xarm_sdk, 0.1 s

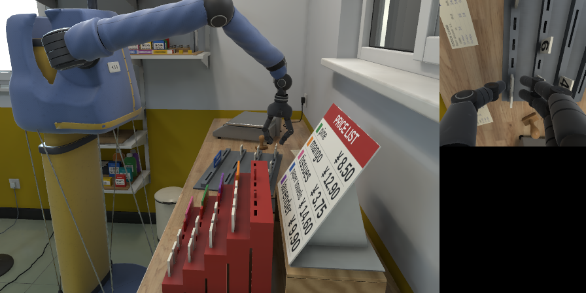R 807 198 110, -7 0 -100, -100 -1 7, 26, tips 0 -25 177, 15 23 178, -15 23 178. Base. Camera 951 -1421 586, -23 92 -30, 97 24 -1
arm.set_servo_cartesian([806.9, 198.2, 109.5, 175.8, 0.0, -89.6])
arm.set_gripper_position(146)
arm.move_thumb(0.0, -25.4, 176.9)
arm.move_index(15.2, 23.2, 178.1)
arm.move_middle(-15.2, 23.3, 177.9)
base.move(0.0, 0.0, 0.0)

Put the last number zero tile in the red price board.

arm.set_servo_cartesian([808.2, 207.4, 99.0, 176.1, 0.2, -89.6])
arm.set_gripper_position(144)
arm.move_thumb(0.0, -25.4, 177.0)
arm.move_index(15.2, 23.3, 178.1)
arm.move_middle(-15.2, 23.4, 177.8)
base.move(0.0, 0.1, 0.0)
